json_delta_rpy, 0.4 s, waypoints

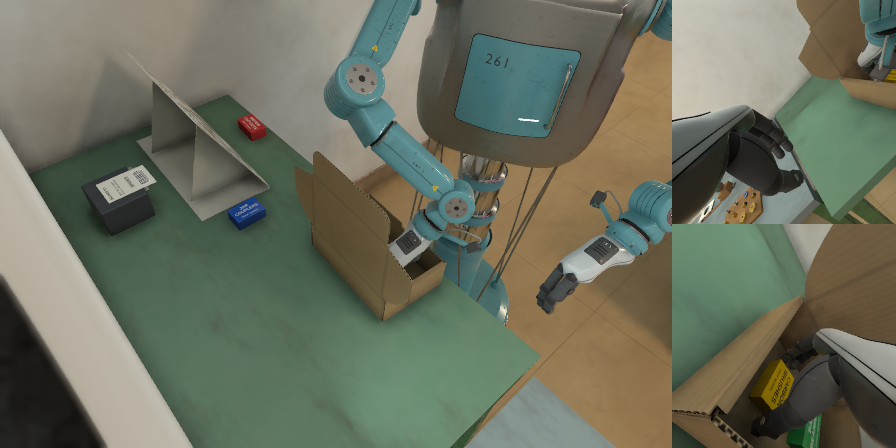R 430 -142 23, -17 -25 -95, 83 -55 0, 83, tips 16 -2 124, 21 95 125, 4 95 126. L 482 155 153, 21 -16 -96, -77 59 -26, 28, tips 15 -26 124, 21 -68 125, 4 -69 125. Base. Camera 1050 -51 849, -64 -22 -74, -34 94 2

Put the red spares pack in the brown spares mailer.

{"right": {"position": {"x": 0.0, "y": 0.0, "z": 40.0}, "rotation": {"roll": 0.3, "pitch": 0.4, "yaw": 0.0}, "thumb": {"thumb_x": -1.0, "thumb_y": 1.0, "thumb_z": 0.0}, "index": {"index_x": -0.1, "index_y": 0.2, "index_z": 0.0}, "middle": {"middle_x": 0.1, "middle_y": -0.1, "middle_z": -0.1}}, "left": {"position": {"x": -0.3, "y": 0.5, "z": 0.7}, "grip": 0.30, "thumb": {"thumb_x": 0.1, "thumb_y": 0.1, "thumb_z": 0.0}, "index": {"index_x": 0.0, "index_y": 0.1, "index_z": 0.0}, "middle": {"middle_x": -0.1, "middle_y": -0.8, "middle_z": -0.6}}, "base": {"forward": 0.6, "left": 0.0, "turn_left": 0.0}}
